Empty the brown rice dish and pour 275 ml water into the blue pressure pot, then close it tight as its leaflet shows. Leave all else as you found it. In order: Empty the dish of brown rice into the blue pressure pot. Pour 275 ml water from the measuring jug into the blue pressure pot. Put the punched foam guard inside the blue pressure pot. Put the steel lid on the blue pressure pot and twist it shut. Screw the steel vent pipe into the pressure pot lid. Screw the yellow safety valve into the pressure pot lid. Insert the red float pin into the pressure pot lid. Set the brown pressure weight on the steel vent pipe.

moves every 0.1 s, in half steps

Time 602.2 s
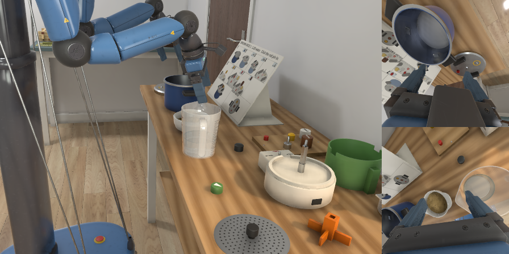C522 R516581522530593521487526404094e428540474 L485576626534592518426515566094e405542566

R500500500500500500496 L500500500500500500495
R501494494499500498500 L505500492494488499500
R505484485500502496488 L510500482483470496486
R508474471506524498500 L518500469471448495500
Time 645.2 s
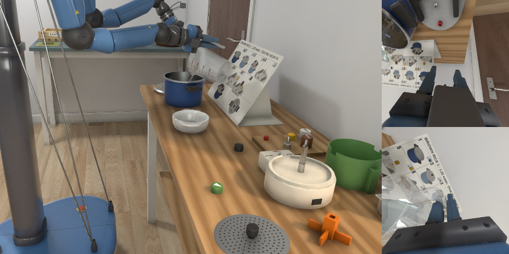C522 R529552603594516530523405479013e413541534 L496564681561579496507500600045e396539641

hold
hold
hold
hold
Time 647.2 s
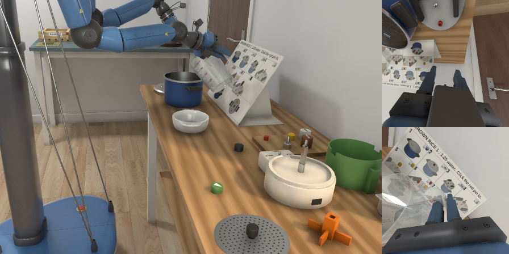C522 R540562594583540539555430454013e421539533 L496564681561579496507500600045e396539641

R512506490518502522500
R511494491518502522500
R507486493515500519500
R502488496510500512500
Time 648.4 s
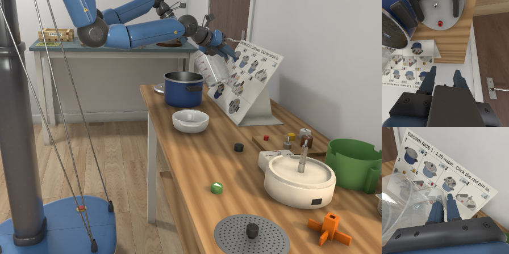C522 R542561592575548546566450445013e425538533 L496564681561579496507500600045e396539641

hold
hold
hold
hold
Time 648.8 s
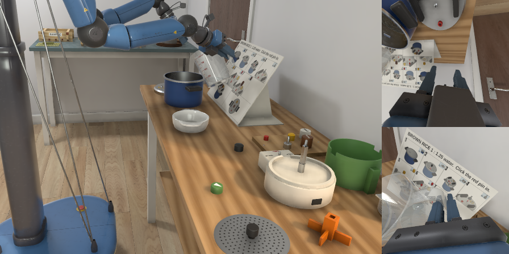C522 R542561592575548546566450445013e425538533 L496564681561579496507500600045e396539641

hold
hold
hold
hold
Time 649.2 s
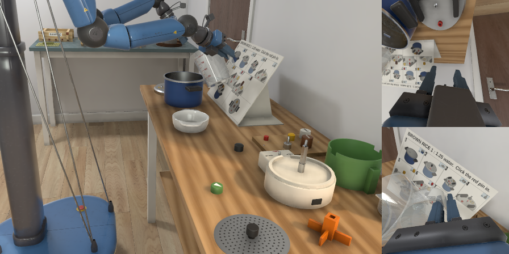C522 R542561592575548546566450445013e425538533 L496564681561579496507500600045e396539641

hold
hold
hold
hold
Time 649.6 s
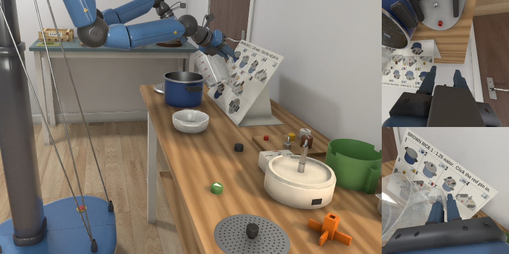C522 R542561592575548546566450445013e425538533 L496564681561579496507500600045e396539641

hold
hold
hold
hold
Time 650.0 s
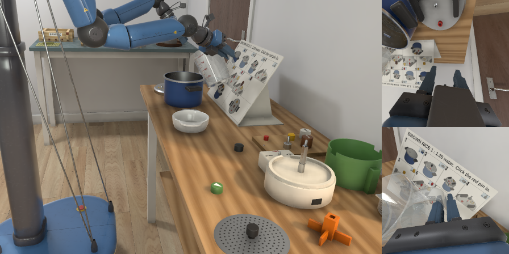C522 R542561592575548546566450445013e425538533 L496564681561579496507500600045e396539641

hold
hold
hold
hold
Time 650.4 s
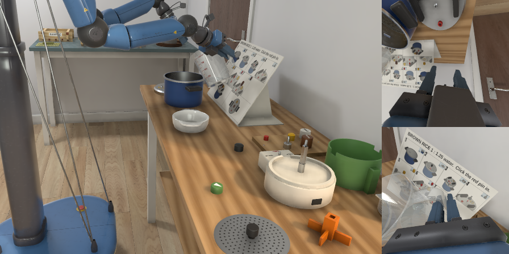C522 R542561592575548546566450445013e425538533 L496564681561579496507500600045e396539641

hold
hold
hold
hold
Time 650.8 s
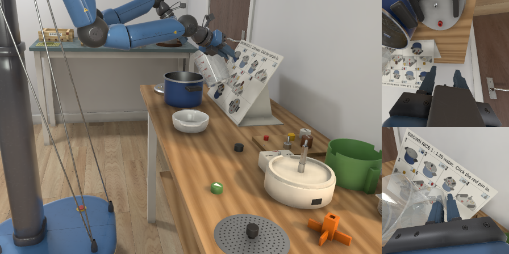C522 R542561592575548546566450445013e425538533 L496564681561579496507500600045e396539641

hold
hold
hold
hold
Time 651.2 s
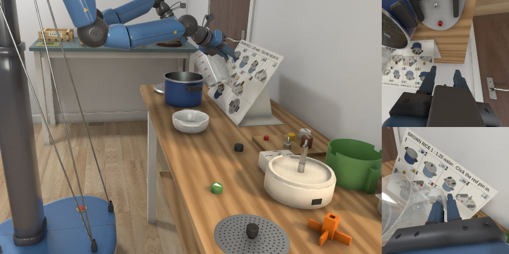C522 R542561592575548546566450445013e425538533 L496564681561579496507500600045e396539641

hold
hold
hold
hold
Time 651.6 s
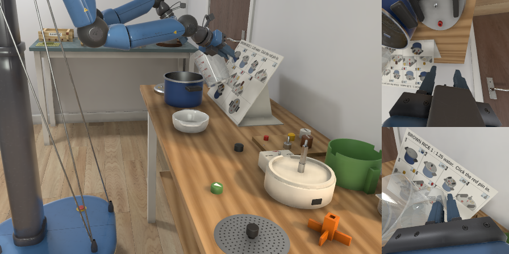C522 R542561592575548546566450445013e425538533 L496564681561579496507500600045e396539641

hold
hold
hold
hold
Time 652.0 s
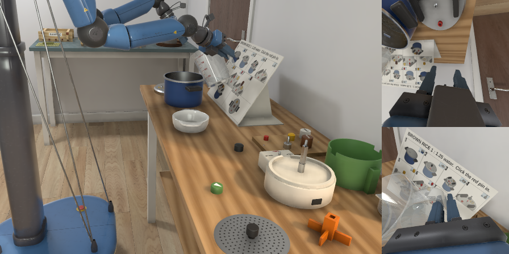C522 R542561592575548546566450445013e425538533 L496564681561579496507500600045e396539641

hold
hold
hold
hold
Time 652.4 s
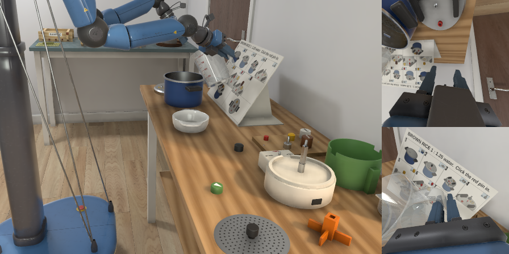C522 R542561592575548546566450445013e425538533 L496564681561579496507500600045e396539641

hold
hold
hold
hold
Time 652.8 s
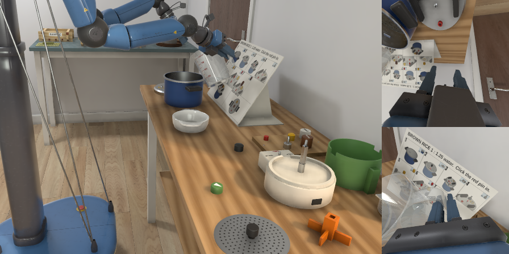C522 R542561592575548546566450445013e425538533 L496564681561579496507500600045e396539641

hold
R495502482505502504500
R490506459508504509500
R485510436511506514500
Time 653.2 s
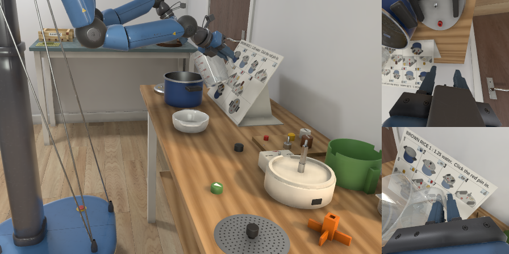C522 R542562588574549546567453442013e424539532 L496564681561579496507500600045e396539641

R483512421516508518500
R482514412518510517500
R482514412518512517500
R482516412515512516500
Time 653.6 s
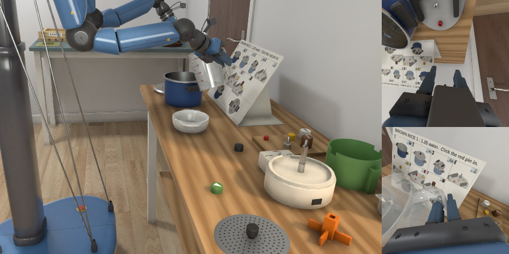C522 R537566570570553547568470433013e418540526 L496564681561579496507500600045e396539641

R481516410515514516500
R479516407516518514500
R480514404514520510500
R477514401513522509500
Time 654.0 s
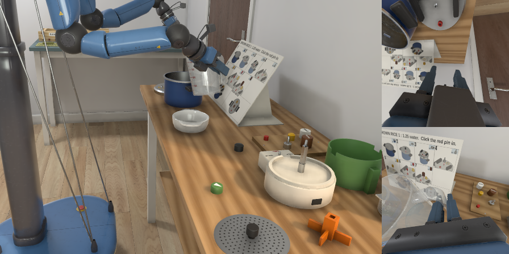C522 R533569549571555545561485422013e411542522 L496564681561579496507500600045e396539641

R478516398511524507500
R479516395511528507500
R478516393510530505500
R476516395508528505500
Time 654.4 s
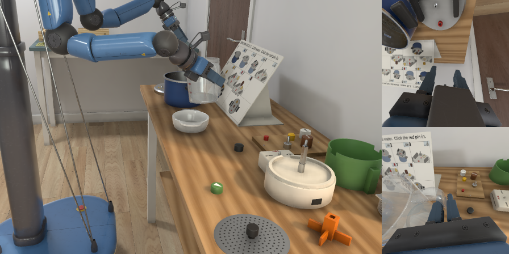C522 R528573526576555535544495411013e404542521 L496564681561579496507500600045e396539641

R476516395508528505500
R478516393510530505500
R476516392510530505500
R476516392509530504500
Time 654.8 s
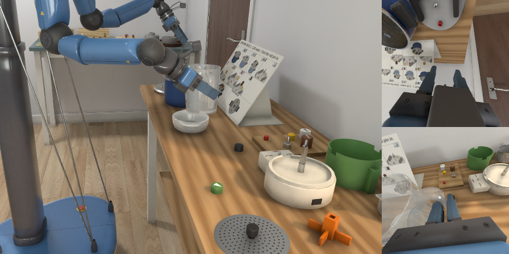C522 R522577503581555521524502403013e401542521 L496564681561579496507500600045e396539641

R477520396509528504500
R480534409508524505500
R485546424507520503500
R491558449504512502500
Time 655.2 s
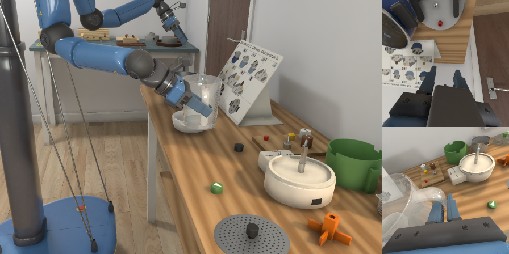C522 R517584482582556510506508401013e403542520 L496564681561579496507500600045e396539641

R496568472501506502500
R500570486
R502566492
R500550496503500501500
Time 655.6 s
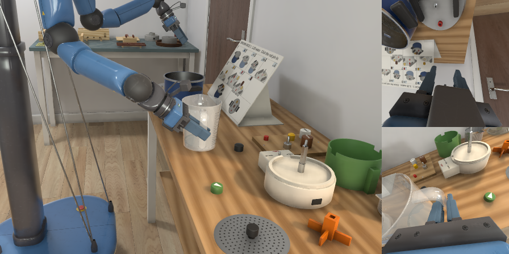C522 R517600478582557507503508400013e407542517 L496564681561579496507500600045e396539641

R499534498503500501519
R498516501
hold
hold
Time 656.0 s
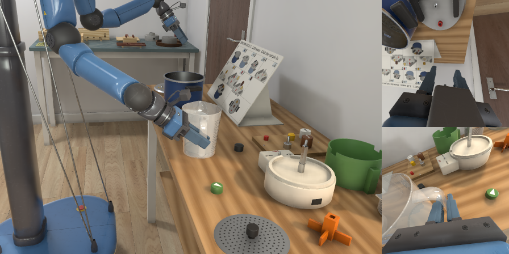C522 R517604477582556508503509400013e408542516 L496564681561579496507500600045e396539641

hold
R500500500
R500500500
hold
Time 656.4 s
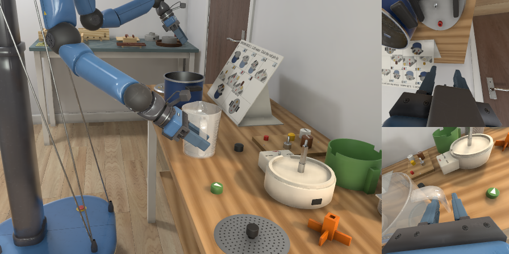C522 R517604478582557508503509400032e408542516 L496564681561579496507500600045e396539641

hold
hold
R490488499
R476476496
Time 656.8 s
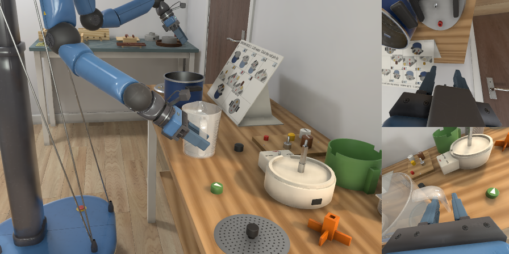C522 R516603478582557508503509400032e407542517 L496564681561579496507500600045e396539641

R462464496
R452454492
R449458475499504503500
R451468453500510507504
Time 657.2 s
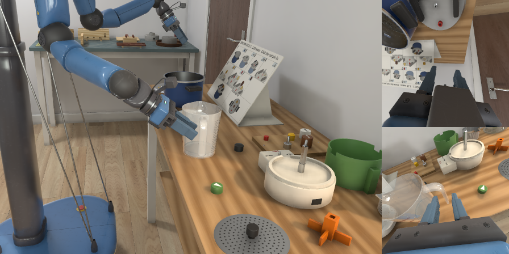C522 R507595475582557507502509400032e400542522 L496564681561579496507500600045e396539641

R461486428500518512500
R468502409501522516506
R473508401502522518500
R471508402502524518503
